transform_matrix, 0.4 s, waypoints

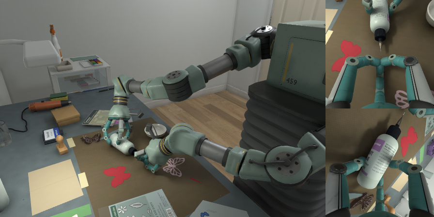R 583 -416 787, 32 45 -84, 84 27 46, 54, tips 0 -43 147, 25 17 144, -27 17 145. L 533 -271 771, 28 -65 -71, -78 -59 23, 0, tips 0 11 132, 6 -2 132, -5 -2 132. Camera 791 353 1325, -43 -78 -45, -88 48 -1
right matrix: -0.436 0.843 0.315 0.583 0.850 0.271 0.451 -0.416 0.295 0.464 -0.835 0.787; gripper: 0.054; thumb: 0.000 -0.043 0.147; index: 0.025 0.017 0.144; middle: -0.027 0.017 0.145
left matrix: 0.562 -0.778 0.281 0.533 -0.488 -0.586 -0.647 -0.271 0.668 0.227 -0.709 0.771; gripper: 0.000; thumb: 0.000 0.011 0.132; index: 0.006 -0.002 0.132; middle: -0.005 -0.002 0.132

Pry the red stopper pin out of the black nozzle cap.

right matrix: -0.428 0.847 0.315 0.583 0.855 0.266 0.446 -0.416 0.294 0.460 -0.838 0.786; gripper: 0.039; thumb: -0.001 -0.021 0.141; index: 0.026 0.002 0.142; middle: -0.020 0.001 0.140
left matrix: 0.555 -0.784 0.278 0.530 -0.492 -0.579 -0.650 -0.260 0.671 0.225 -0.707 0.771; thumb: 0.000 0.007 0.130; index: 0.000 0.000 0.128; middle: 0.001 0.000 0.128
